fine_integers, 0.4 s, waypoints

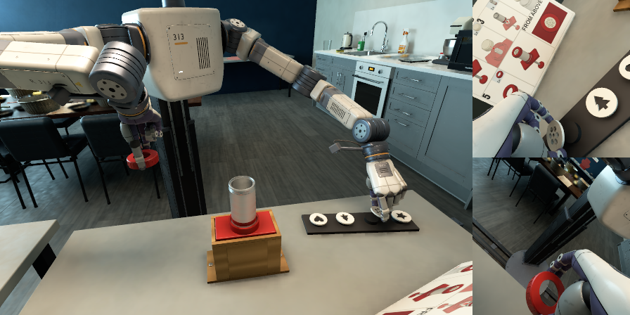R 342 -301 266, 0 0 -100, -90 43 0, 61, tips 15 8 124, 24 84 126, 7 84 125, -10 43 56, -22 41 51. L 712 172 48, 13 12 -98, -69 72 0, 26, tips 15 -19 124, 15 -76 125, 6 -44 63, -10 -41 57, -22 -41 51. Base. Camera 874 -459 509, -69 56 -46, 66 75 -6
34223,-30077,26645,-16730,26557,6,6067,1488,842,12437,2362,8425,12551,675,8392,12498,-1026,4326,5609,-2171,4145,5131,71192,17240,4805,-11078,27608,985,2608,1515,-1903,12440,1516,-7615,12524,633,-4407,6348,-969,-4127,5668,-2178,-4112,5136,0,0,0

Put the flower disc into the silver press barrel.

34104,-30129,26699,-16728,26555,3,4543,1671,3326,12134,2180,7330,12463,733,7195,12239,-1060,4226,5667,-2115,4102,5163,69414,12157,11805,-7487,28237,847,1108,1540,-3188,12200,1637,-6320,12326,632,-4396,6342,-1067,-4289,5719,-2134,-4096,5183,5,-16,-10
